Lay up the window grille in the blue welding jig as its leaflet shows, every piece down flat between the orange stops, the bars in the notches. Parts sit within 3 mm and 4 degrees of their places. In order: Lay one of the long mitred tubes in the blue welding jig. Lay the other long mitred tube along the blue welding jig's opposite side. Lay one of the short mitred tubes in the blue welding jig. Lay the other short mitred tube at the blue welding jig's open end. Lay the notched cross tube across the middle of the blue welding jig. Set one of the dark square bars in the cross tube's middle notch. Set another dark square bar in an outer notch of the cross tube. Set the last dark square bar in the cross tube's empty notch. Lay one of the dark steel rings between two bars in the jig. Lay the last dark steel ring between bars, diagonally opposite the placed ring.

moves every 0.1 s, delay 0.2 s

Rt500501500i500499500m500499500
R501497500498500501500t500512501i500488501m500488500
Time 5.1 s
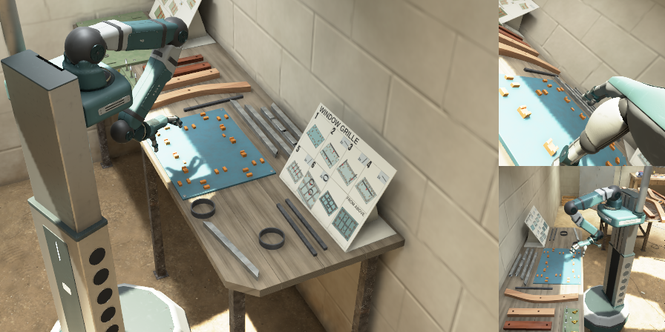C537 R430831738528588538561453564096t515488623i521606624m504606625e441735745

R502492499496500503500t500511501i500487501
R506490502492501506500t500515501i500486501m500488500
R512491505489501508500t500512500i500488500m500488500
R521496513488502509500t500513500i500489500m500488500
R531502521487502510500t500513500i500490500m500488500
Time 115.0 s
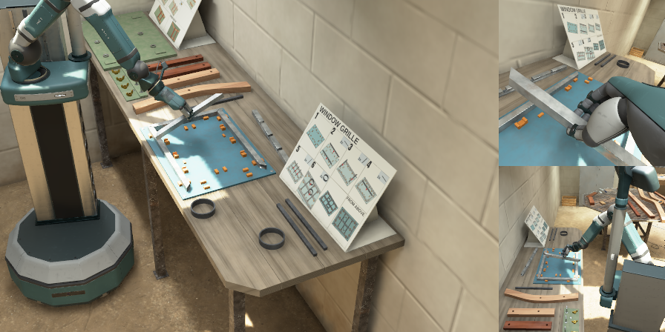C537 R447826766540585533563500422014t517533624i521562625m504561625e353713783

R523501460499505499500
R523501458499505499500
R524501456498504499500
R524500455498504498500
R525501456498504498500
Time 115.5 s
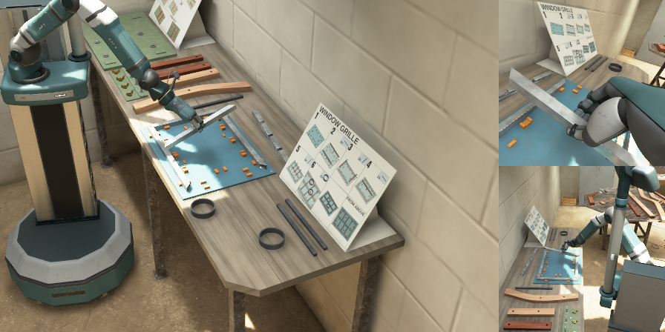C537 R459827748543585529557499418014t517533624i521562625m504561625e359721776

R524501456498504499500
R524502456498504499500
R524503456498504499500
R523505459498503499500
R520507464498503498500
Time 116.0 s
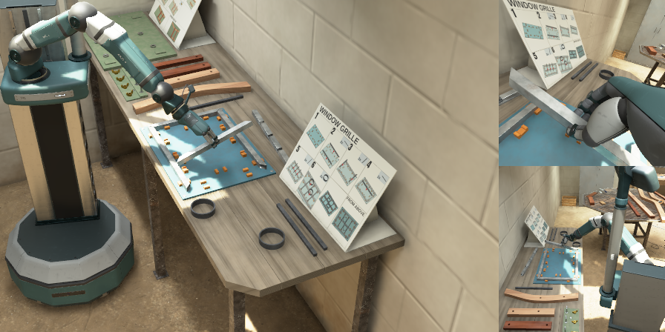C537 R473828725546585523552495414014t517533624i521562625m504561625e366734767

R513510474
R507511484
R502507493
hold
hold
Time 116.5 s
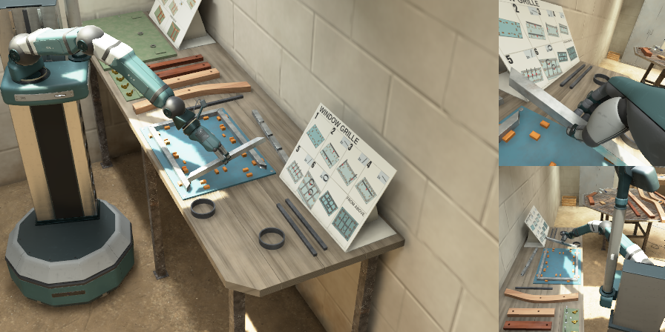C537 R482833710548585520548493413014t517533624i521562625m504561625e371751760

hold
R499503499499500500500
R499508499499499501500
R499510500
R500509500
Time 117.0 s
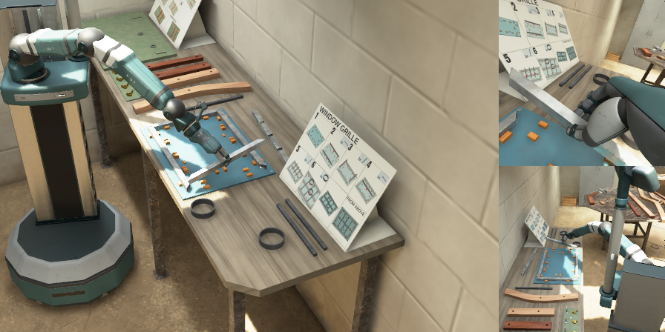C537 R482834709549585519548492413014t517533624i521562625m504561625e372752760

R500508500
R499509500
R499509500
R500510500
R500510500
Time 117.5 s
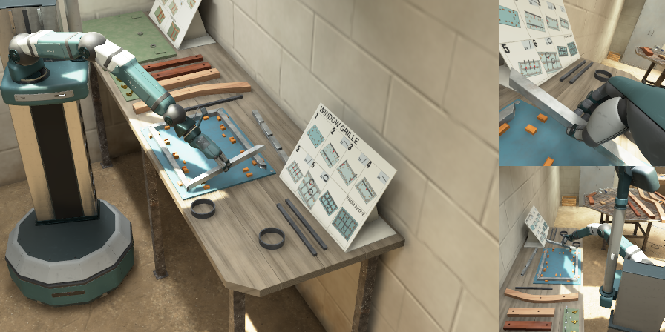C537 R482840709547586519549492413014t517533624i521562625m504561625e372756759

R499511500
R499511500
R499511500
R500510501
R500508501
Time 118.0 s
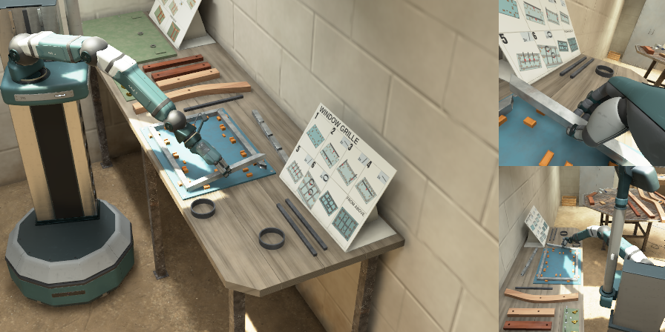C537 R482846709547586519549492413014t518533624i521562625m504561625e373760759

R500509501
R500509500
R500505500
hold
hold
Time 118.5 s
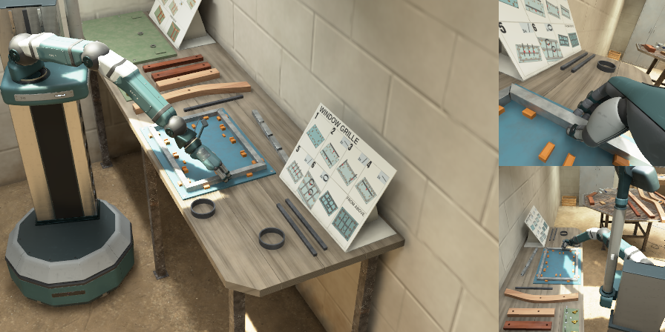C537 R482851709547586519549492413014t518533624i521562625m504561625e374764758

R500500500t501513496i500493497m500496498
R500501500t499500500i500499500m500499500
Rt500498500i500502500m500502500
Rt500496500i500504500m500504500
R500501501t499494500i500507500m500507500
Rt498494500m500508500
Rt498496500i500503500m500507500
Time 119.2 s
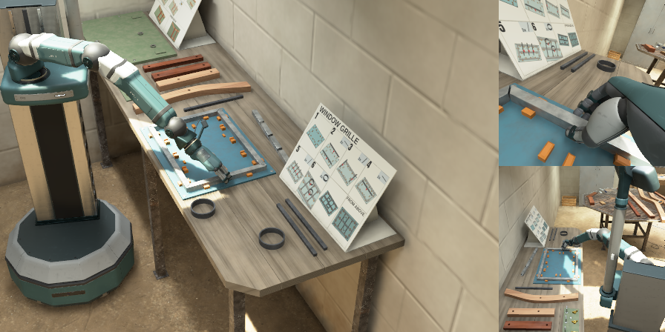C537 R482852709548586519549492413019t518530624i521564625m504563625e374765758

Rm500506501
R500499500t499499500m500502501
R500493500
R500486500m500499500
R499478502499498501500
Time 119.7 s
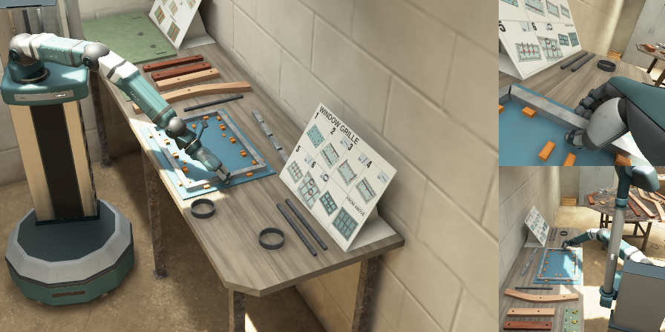C537 R482852709548586519549492413031t516524624i521569625m504572625e374764758

R498475506497496503500m500499500
R497478511495493506500m500499500
R495484515493490508500
R495488517492488509500
R495491518492487509500
